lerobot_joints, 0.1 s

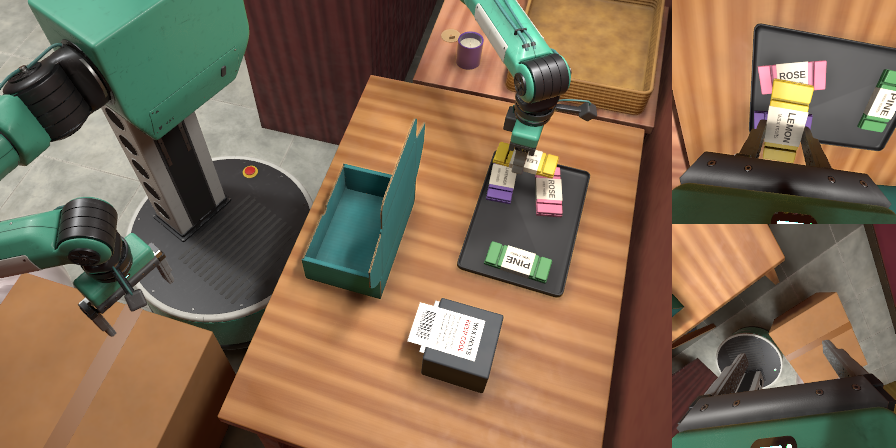R joints 114 78 -100 124 -78 98 -133, 436 -383 189, 0 0 -100, 0 -100 0, 110. L joints 89 41 -89 73 89 -90 51, 712 320 88, 0 0 -100, 32 -95 0, 49. Torso joints 503. Base. Camera 1031 -483 1103, -41 37 -83, 75 66 -7
{"right_j1.pos": 113.9, "right_j2.pos": 77.5, "right_j3.pos": -99.8, "right_j4.pos": 124.1, "right_j5.pos": -78.2, "right_j6.pos": 98.1, "right_j7.pos": -133.0, "right_grip.pos": 100, "left_j1.pos": 88.9, "left_j2.pos": 41.3, "left_j3.pos": -88.8, "left_j4.pos": 73.4, "left_j5.pos": 88.8, "left_j6.pos": -90.0, "left_j7.pos": 50.5, "left_grip.pos": 45, "t1.pos": 502.7, "forward.pos": 0.0, "left.pos": 0.0, "turn_left.pos": 0.0}

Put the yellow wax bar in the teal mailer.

{"right_j1.pos": 113.8, "right_j2.pos": 77.5, "right_j3.pos": -99.9, "right_j4.pos": 124.1, "right_j5.pos": -78.2, "right_j6.pos": 98.1, "right_j7.pos": -133.0, "right_grip.pos": 100, "left_j1.pos": 89.5, "left_j2.pos": 48.1, "left_j3.pos": -87.7, "left_j4.pos": 80.5, "left_j5.pos": 89.5, "left_j6.pos": -92.0, "left_j7.pos": 51.4, "left_grip.pos": 42, "t1.pos": 502.7, "forward.pos": 0.0, "left.pos": 0.1, "turn_left.pos": 0.0}
